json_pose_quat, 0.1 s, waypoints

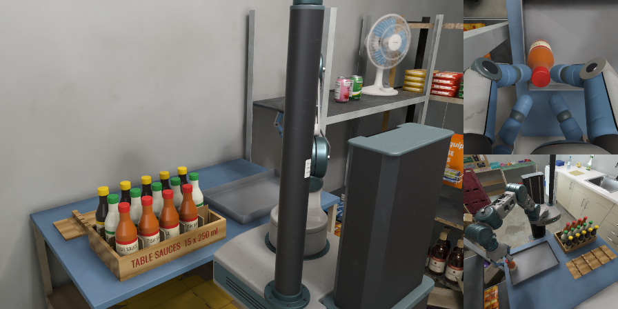R 480 -431 216, 0 0 -100, 70 72 0, 39, tips 0 -29 158, 29 0 157, 0 29 157, -29 0 157. Base. Camera -469 641 613, 73 -60 -32, -63 -78 1
{"arm": {"position": [0.480, -0.431, 0.216], "rotation": [0.002, -0.376, -0.927, -0.002], "gripper": 0.039, "thumb": [0.000, -0.029, 0.158], "index": [0.029, 0.000, 0.157], "middle": [0.000, 0.029, 0.157], "ring": [-0.029, 0.000, 0.157]}, "base": [0.000, 0.000, 0.000]}

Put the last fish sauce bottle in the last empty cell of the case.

{"arm": {"position": [0.481, -0.431, 0.199], "rotation": [0.002, -0.376, -0.927, -0.008], "index": [0.030, 0.000, 0.157], "middle": [0.000, 0.029, 0.156]}}
